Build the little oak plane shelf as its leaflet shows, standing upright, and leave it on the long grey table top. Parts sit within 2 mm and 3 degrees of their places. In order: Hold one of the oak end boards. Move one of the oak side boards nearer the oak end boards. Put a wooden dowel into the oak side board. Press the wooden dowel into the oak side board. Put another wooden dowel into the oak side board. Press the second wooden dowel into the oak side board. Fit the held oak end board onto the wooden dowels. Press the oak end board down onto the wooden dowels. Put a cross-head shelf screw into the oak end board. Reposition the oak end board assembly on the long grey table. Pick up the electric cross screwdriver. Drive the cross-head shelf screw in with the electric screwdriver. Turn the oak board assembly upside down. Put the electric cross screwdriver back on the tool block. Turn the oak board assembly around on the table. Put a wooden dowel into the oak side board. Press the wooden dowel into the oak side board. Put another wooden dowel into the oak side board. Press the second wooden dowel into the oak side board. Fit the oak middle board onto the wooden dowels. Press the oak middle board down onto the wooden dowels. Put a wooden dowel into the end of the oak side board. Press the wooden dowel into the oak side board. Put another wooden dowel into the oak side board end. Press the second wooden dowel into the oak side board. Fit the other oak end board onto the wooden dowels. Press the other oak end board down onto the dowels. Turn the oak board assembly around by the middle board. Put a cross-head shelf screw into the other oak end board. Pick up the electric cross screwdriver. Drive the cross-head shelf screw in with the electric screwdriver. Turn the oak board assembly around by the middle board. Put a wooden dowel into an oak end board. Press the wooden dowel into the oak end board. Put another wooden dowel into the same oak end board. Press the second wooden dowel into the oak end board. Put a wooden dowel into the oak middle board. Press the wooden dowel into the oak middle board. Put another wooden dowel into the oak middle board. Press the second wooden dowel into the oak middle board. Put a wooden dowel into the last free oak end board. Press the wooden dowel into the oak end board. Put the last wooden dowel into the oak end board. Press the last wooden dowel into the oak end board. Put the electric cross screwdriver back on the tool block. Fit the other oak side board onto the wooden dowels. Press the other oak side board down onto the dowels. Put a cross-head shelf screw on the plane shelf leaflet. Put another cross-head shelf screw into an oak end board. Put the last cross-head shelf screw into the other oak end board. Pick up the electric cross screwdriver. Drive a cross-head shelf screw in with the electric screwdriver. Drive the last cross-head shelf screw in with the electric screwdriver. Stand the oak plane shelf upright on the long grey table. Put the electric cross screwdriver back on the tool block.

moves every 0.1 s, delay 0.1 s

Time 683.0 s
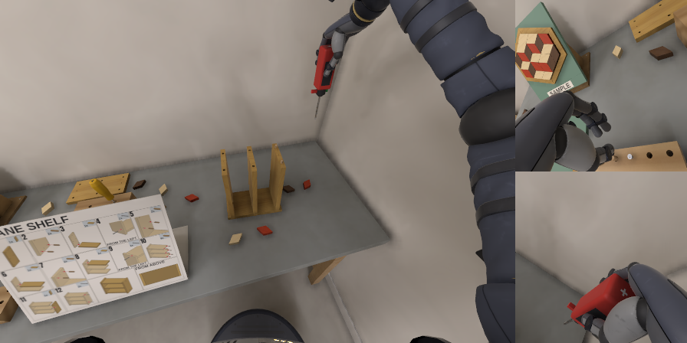C547 R550546392500600500476500597034t525529622i523579625m504578625r488565620l473573609e590536307 L298642276500600500557500418016t515468624i524438625m506438625r490459566l479461560e364557210 E500547

L494513486500492500500
hold
hold
hold
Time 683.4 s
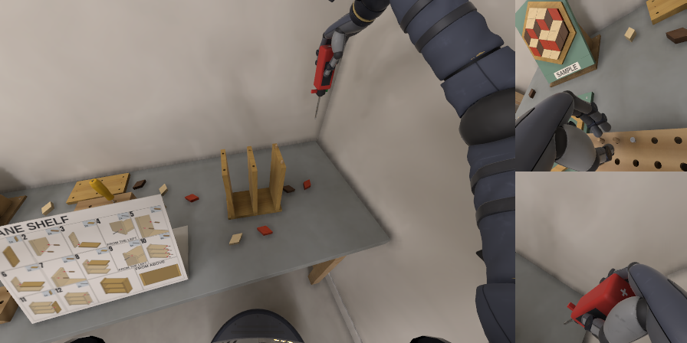C547 R550546392500600500476500597034t525529622i523579625m504578625r488565620l473573609e591536307 L295646271500600500565500424016t515468624i524438625m506438625r490459566l479461560e364558210 E500547

L500500500
L500502500
L500508500
L500513500
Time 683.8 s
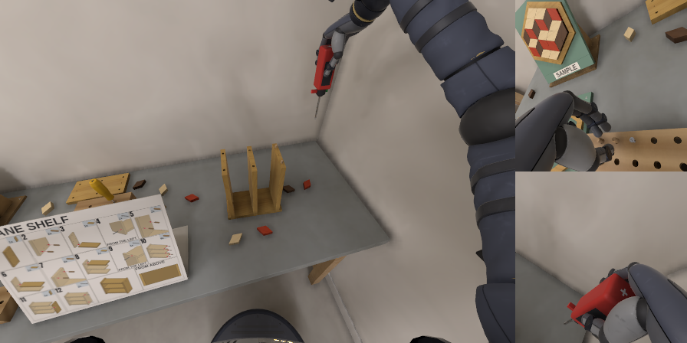C547 R550546392500600500476500597034t525529622i523579625m504578625r488565620l473573609e590536307 L295647271500600500565500424016t515468624i524438625m506438625r490459566l479461560e364558211 E500547

L500514501
L499513500
L500507500
L500502500
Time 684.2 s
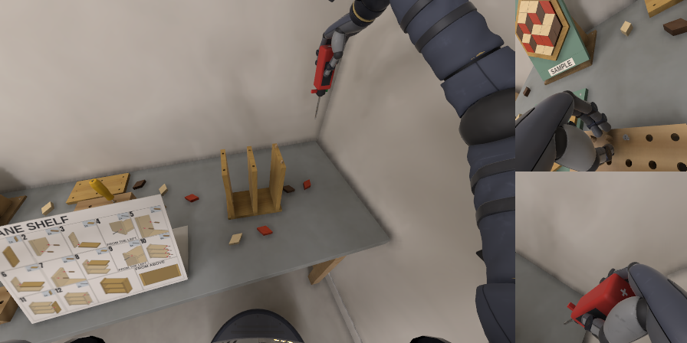C547 R550546392500600500476500597034t525529622i523579625m504578625r488565620l473573609e590536307 L295653271500600500565500424016t515468624i524438625m506438625r490459566l479461560e364562213 E500547

hold
hold
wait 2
Lt500495500i500505500m500505500
hold
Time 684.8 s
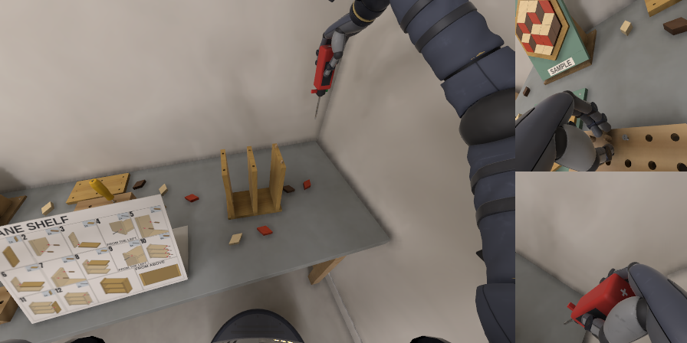C547 R550546392500600500476500597034t525529622i523579625m504578625r488565620l473573609e590536307 L295653271500600500565500424015t515468624i524438625m506438625r490459566l479461560e364563213 E500547

Lt500495500i500505500m500505500
Lt500496500i500506500m500505500
Lt500496500i500505500m500505500
Lt500496500i500506500m500505500
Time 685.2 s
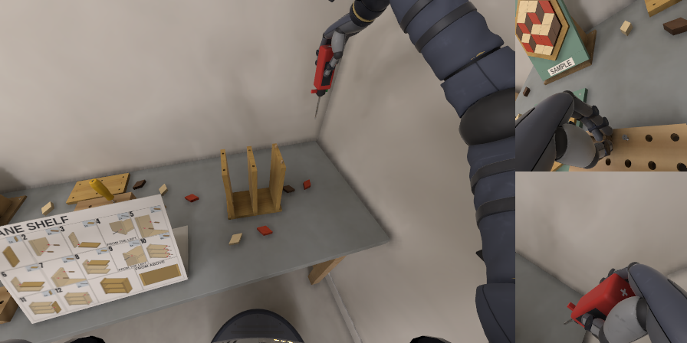C547 R550546392500600500476500597034t525529622i523579625m504578625r488565620l473573609e590536307 L295653271500600500565500424002t515462624i524445626m506445626r490459566l479461560e364562213 E500547

Lt500499499i499502499m500501499
Lt500498499r500500499l500500499
Lm500500499r500500498
Ll500500498
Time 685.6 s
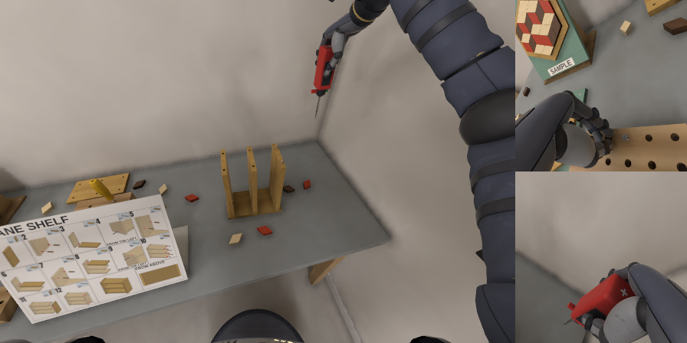C547 R550546392500600500476500597034t525529622i523579625m504578625r488565620l473573609e590536307 L295653271500600500565500424000t515462624i524447625m506446625r490459566l479461559e364562213 E500547

hold
L500497499
L500493500
L500491500
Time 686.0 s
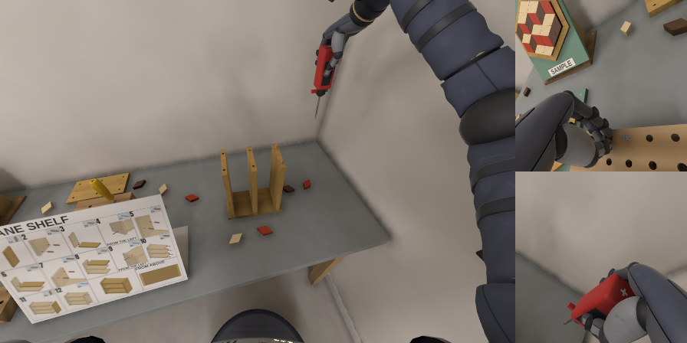C547 R550546392500600500476500597034t525529622i523579625m504578625r488565620l473573609e590536307 L295652271500600500565500424000t515461624i524446625m506446625r490459564l479461558e364562213 E500547

L500490499
L500487499
L500483499
L503477503500503500500
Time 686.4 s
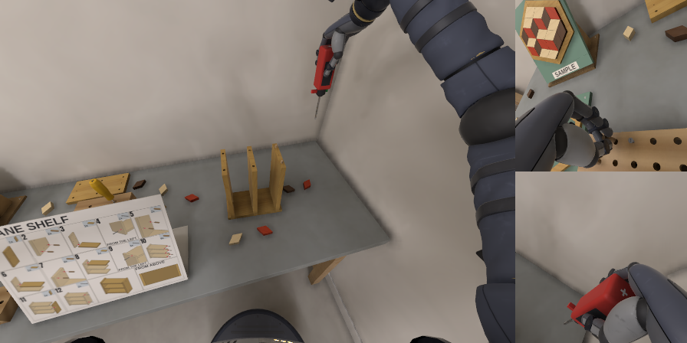C547 R550546392500600500476500597034t525529622i523579625m504578625r488565620l473573609e590536307 L295647271500600500565500424000t515461624i524446625m506446625r490459564l479461558e364559211 E500547

L507468511500507500500
L510464521500511500500
L514466528500515500500
L516469532500518500500
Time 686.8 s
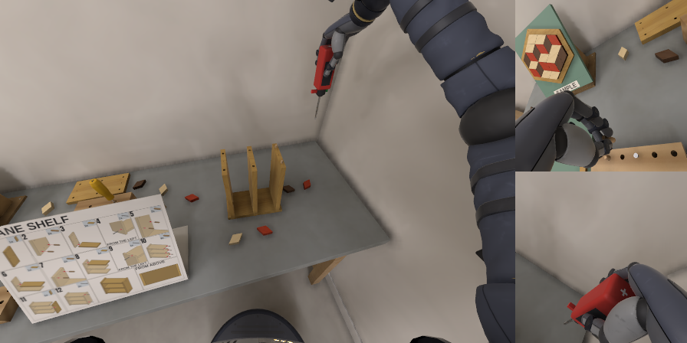C547 R550546392500600500476500597034t525529622i523579625m504578625r488565620l473573609e590536307 L298633278499600500554500416000t515461624i524446625m506446625r490459564l479461558e365554209 E500547

L516470533500519500500
L515469534500518500500
L516469534500518499500
L516469533500518499500
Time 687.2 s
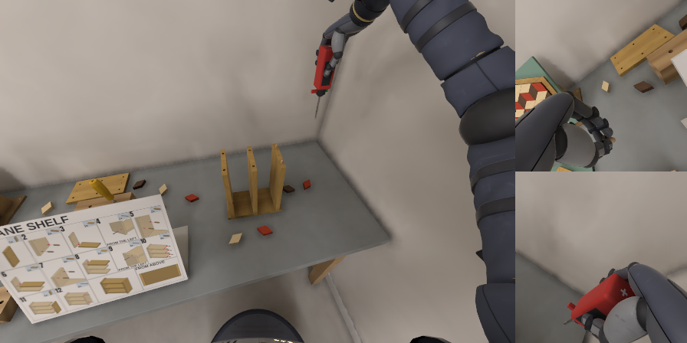C547 R550546392500600500476500597034t525529622i523579625m504578625r488565620l473573609e591536307 L306620293499600500529500404000t515461624i524446625m506446625r490459564l479461558e364554212 E500547

L516469533500518500500
L516469533500519500500
L517469533500519500500
L520470533500518500500
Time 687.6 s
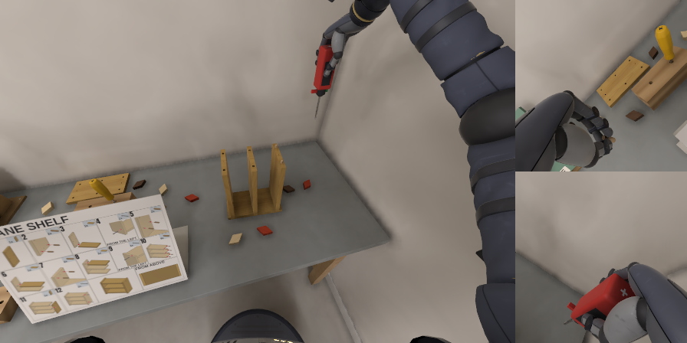C547 R550546392500600500476500597034t525529622i523579625m504578625r488565620l473573609e590536307 L313606307499600500500500400000t515461624i524446625m506446625r490459564l479461558e362553222 E500547

L525471533500516499500
L533474530500514499500
L541480526500511500500
L545485521500507500500
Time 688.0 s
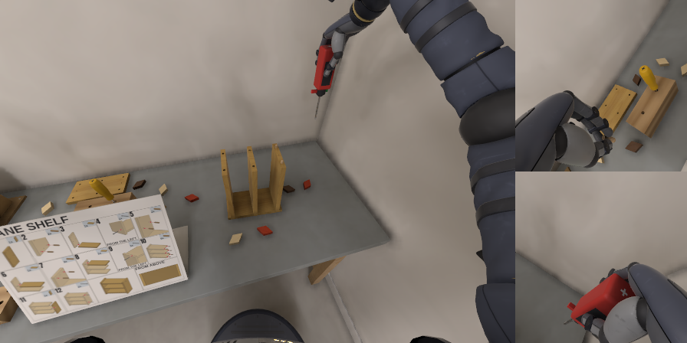C547 R550546392500600500476500597034t525529622i523579625m504578625r488565620l473573609e591536307 L326594321500600500477500403000t515461624i524446625m506446625r490459564l479461558e361552233 E500547

L548489516
L550491514501502500500
L551493514
L551493514500501499500
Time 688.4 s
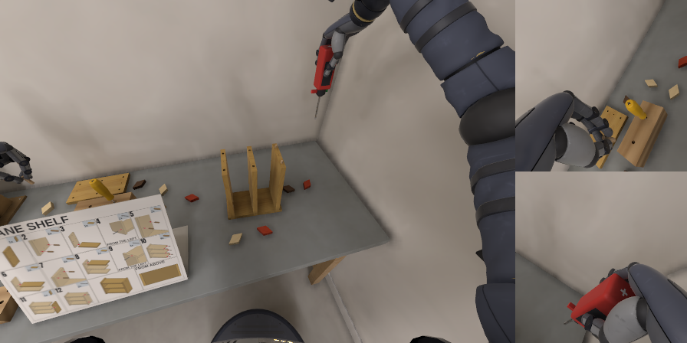C547 R550546392500600500476500597034t525529622i523579625m504578625r488565620l473573609e590536307 L347589329499600500472500404000t515461624i524446625m506446625r490459564l479461558e361552233 E500547

L551493514500502499500
L551493514
L551493514500501500500
L551493513500501500500
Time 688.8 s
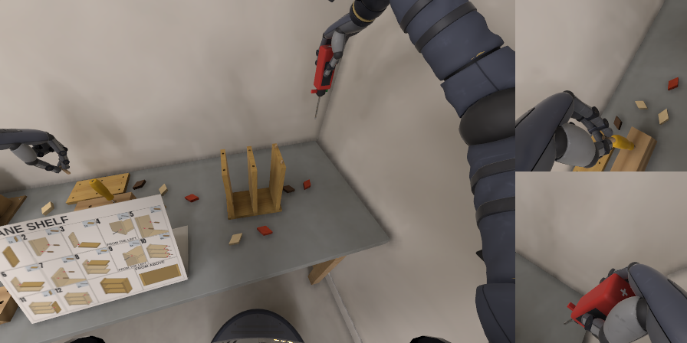C547 R550546392500600500476500597034t525529622i523579625m504578625r488565620l473573609e590536307 L370587336499600500470500405000t515461624i524446625m506446625r490459564l479461558e361551235 E500547

L551493514500502499500
L551493514500502499500
Re500500499 L550492514e503495526
L550492514500501500500
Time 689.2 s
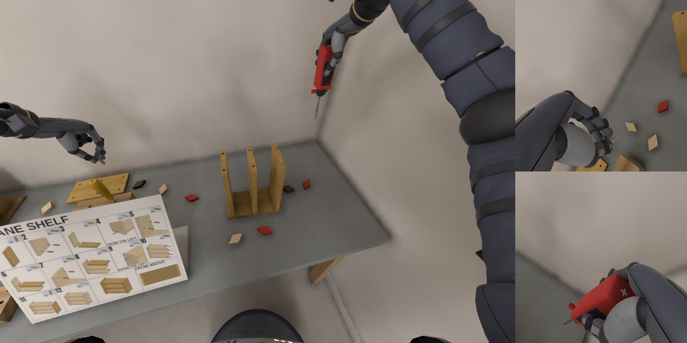C547 R550546392500600500476500597034t525529622i523579625m504578625r488565620l473573609e590536307 L393584342500600500468500405000t515461624i524446625m506446625r490459564l479461558e361551244 E500547

L551492514501502500500
L552494513
L551493513500502500500
L550493514
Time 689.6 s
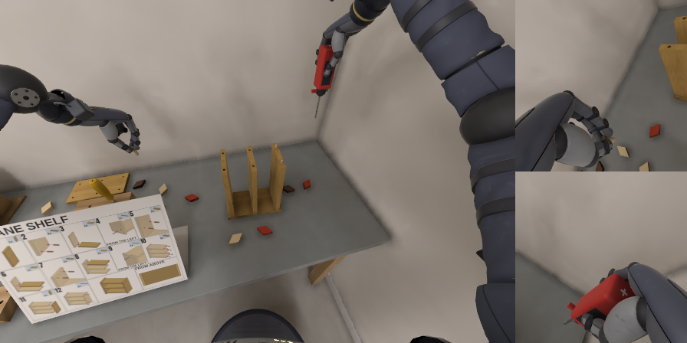C547 R550546392500600500476500597034t525529622i523579625m504578625r488565620l473573609e590536307 L415580349500600500466500406000t515461624i524446625m506446625r490459564l479461558e364548258 E500547

L550493514e516490536
L551494513e519488536
L552496513
L552499512
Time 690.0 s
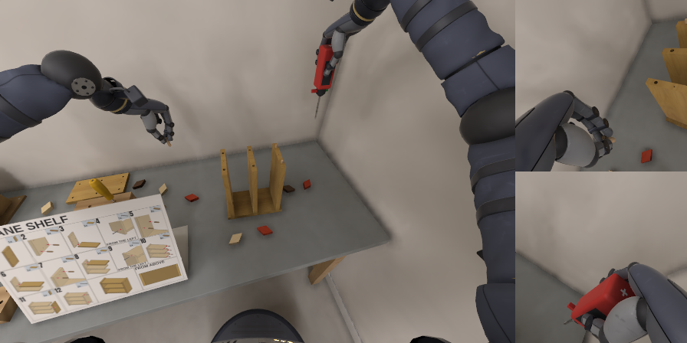C547 R550546392500600500476500597034t525529622i523579625m504578625r488565620l473573609e590536307 L438577355499600500465500406000t515461624i524446625m506446625r490459564l479461558e372544274 E500547

L551501512
L551503512501498499500
L551505511501496499500e533494533
L551507510500496500500e537493532
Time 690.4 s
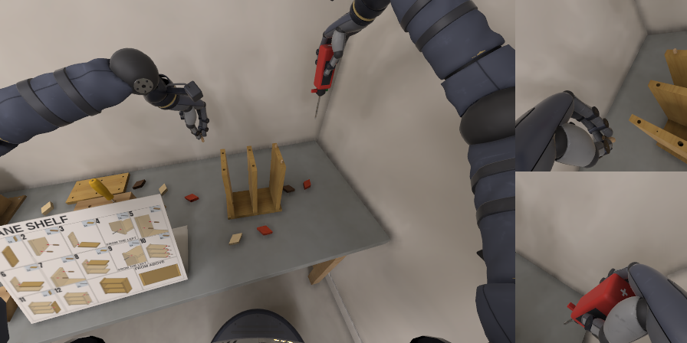C547 R550546392500600500476500597034t525529622i523579625m504578625r488565620l473573609e590536307 L461579361500600500467500406000t515461624i524446625m506446625r490459564l479461558e384542290 E500547

L552507510500497500500e541494531
L552507510501497500500
L551508510501496500500
L540515508
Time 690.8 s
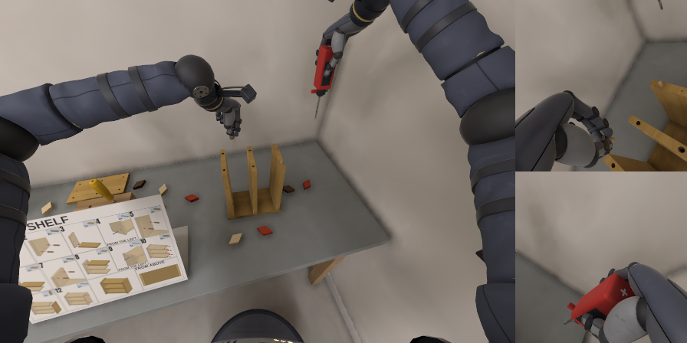C547 R550546392500600500476500597034t525529622i523579625m504578625r488565620l473573609e590536307 L484582365500600500472500404000t515461624i524446625m506446625r490459564l479461558e402540304 E500547

L522524504500498500500
L507523501
L500512499
L499502499
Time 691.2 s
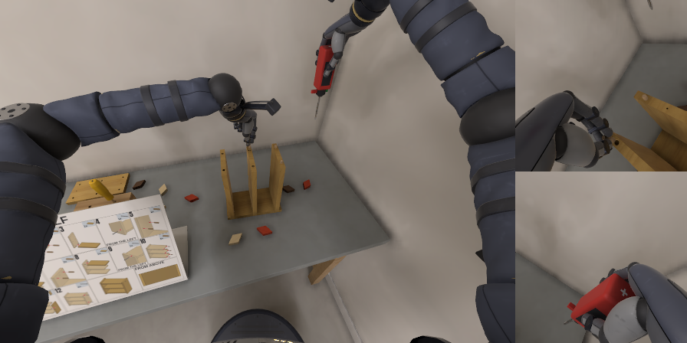C547 R550546392500600500476500597034t525529622i523579625m504578625r488565620l473573609e590536307 L492591367499600499475499403000t515461624i524446625m506446625r490459564l479461558e412543310 E500547

hold
hold
hold
hold
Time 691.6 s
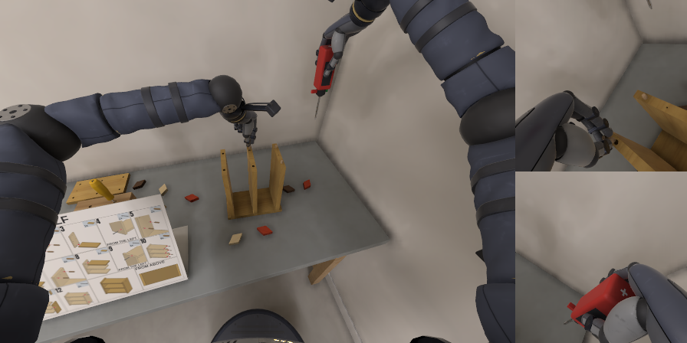C547 R549546392500600500476500597034t525529622i523579625m504578625r488565620l473573609e590536307 L493591367500600500474500403000t515461624i524446625m506446625r490459564l479461558e412544310 E500547

L499499500
hold
hold
hold
L501501498
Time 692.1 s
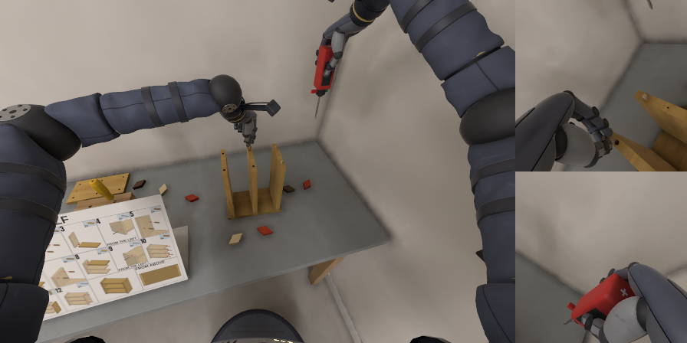C547 R550546392500600500476500597034t525529622i523579625m504578625r488565620l473573609e591536307 L493591368500600500474500403000t515461624i524446625m506446625r490459564l479461558e413544310 E500547

L501502497
hold
hold
hold
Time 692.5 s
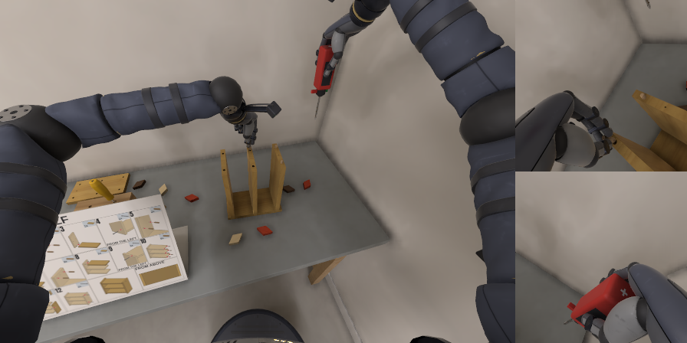C547 R550546392500600500476500597034t525529622i523579625m504578625r488565620l473573609e590536307 L493592367500600500474500403000t515461624i524446625m506446625r490459564l479461558e413544310 E500547

L499500499
L498501499
L498502499
L499502499
L500502499
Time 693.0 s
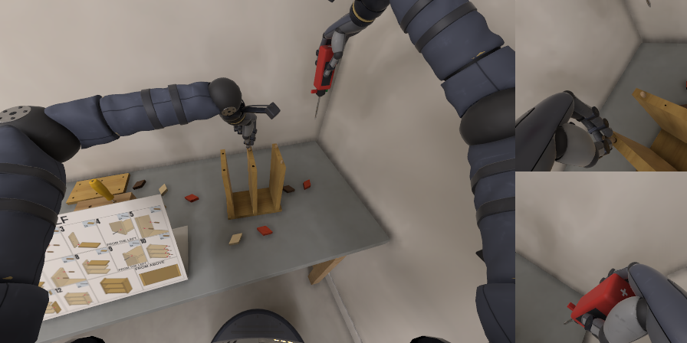C547 R550546392500600500476500597034t525529622i523579625m504578625r488565620l473573609e590536307 L492592367500600500474500403000t515461624i524446625m506446625r490459564l479461558e412544310 E500547

L500502500
L500502500
L501501500
L500502500
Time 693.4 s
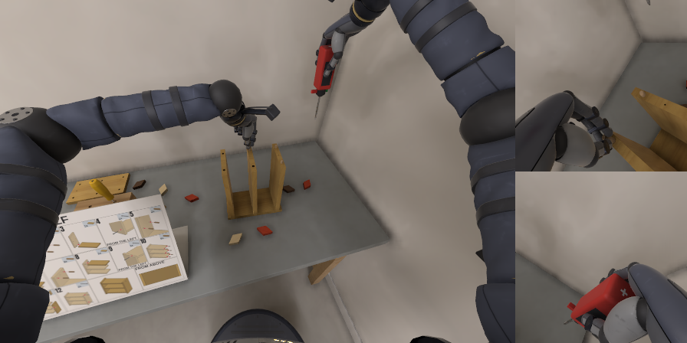C547 R550546392500600500476500597034t525529622i523579625m504578625r488565620l473573609e590536307 L493593367500600500474500403000t515461624i524446625m506446625r490459564l479461558e412545310 E500547

L499503499
hold
hold
L500500500
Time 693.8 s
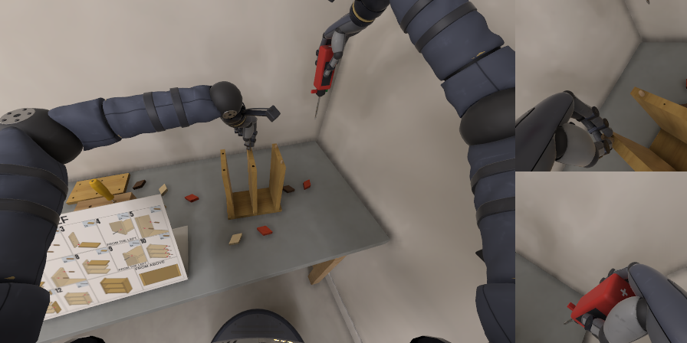C547 R550546392500600500476500597034t525529622i523579625m504578625r488565620l473573609e590536307 L493594367500600500474500403000t515461624i524446625m506446625r490459564l479461558e412545310 E500547

hold
Lr500500499
Lt500501500i500499500m500498500
Lt500504500i500495500m500494500r500500501l500500501
Lt500507500i500492500m500492500r500500502l500500502
Li500493500
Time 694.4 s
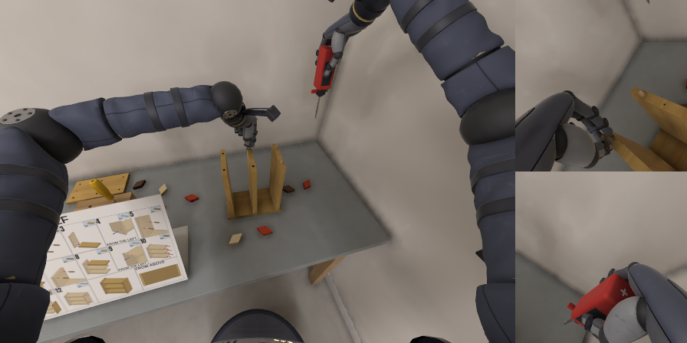C547 R550546392500600500476500597034t525529622i523579625m504578625r488565620l473573609e590536307 L493594367500600500474500403003t515463624i524445625m506444625r491460564l479461558e412545310 E500547

hold
hold
hold
hold
L500493501499500500500
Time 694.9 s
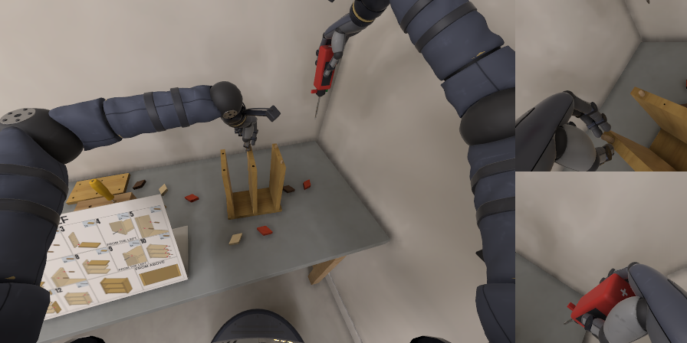C547 R550546392500600500476500597034t525529622i523579625m504578625r488565620l473573609e590536307 L493594367500600500474500403015t515468624i524438625m506438625r491460565l479461559e412545310 E500547

L501487504497500501500e508489502
L502490508495500502500
L503497510493500502500
L503503508494500501500
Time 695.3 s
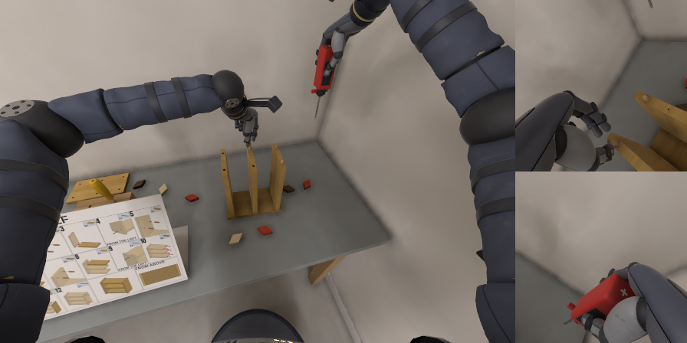C547 R550546392500600500476500597034t525529622i523579625m504578625r488565620l473573609e590536307 L493590369498600495475495403015t515468624i524438625m506438625r490460565l479461559e415542311 E500547

L501506505497500501500
L500508502
L499510501
L499513501500500500500
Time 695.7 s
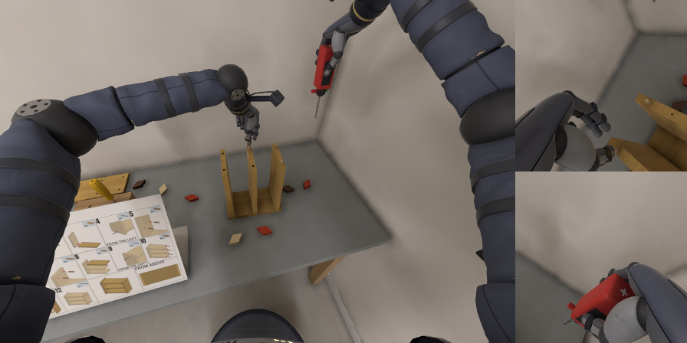C547 R550546392500600500476500597034t525529622i523579625m504578625r488565620l473573609e590536307 L494592372497599489475489404017t515470624i524438625m506438625r490460565l479461559e419543312 E500547

L499516502t500498500
L499519502t501498500
L498521502
L498523502
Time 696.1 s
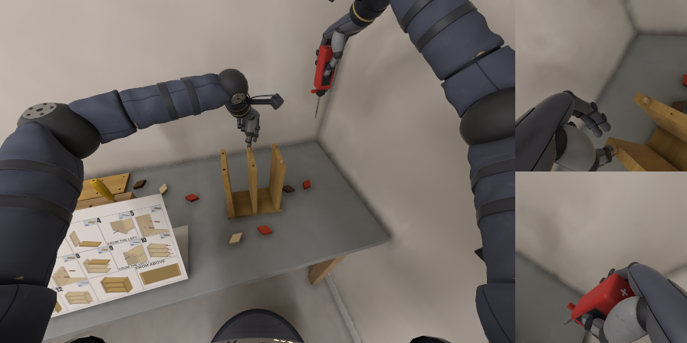C547 R550546392500600500476500597034t525529622i523579625m504578625r488565620l473573609e590536308 L494594372497599489474489404017t514470624i524438625m506438625r490460566l479461559e419545314 E500547

L498526502
L498529503t502497501
L498530504
L497529503t503498501
